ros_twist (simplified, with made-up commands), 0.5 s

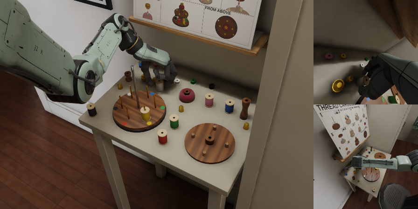R 606 238 39, -10 -12 -99, 79 -61 0, 36, tips 19 29 149, 31 84 150, 8 83 150, -13 49 80. Camera 41 -454 800, 44 56 -70, 73 -67 -8

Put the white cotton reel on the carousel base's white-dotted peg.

twist: {linear: {x: 0.000, y: 0.001, z: -0.003}, angular: {x: 0.00, y: 0.00, z: 0.00}}
gripper: {position: 0.009}
thumb: {thumb_x: 0.002, thumb_y: 0.013, thumb_z: -0.003}
index: {index_x: 0.001, index_y: -0.008, index_z: -0.001}
middle: {middle_x: 0.000, middle_y: -0.011, middle_z: -0.003}
ring: {ring_x: 0.000, ring_y: 0.000, ring_z: -0.002}
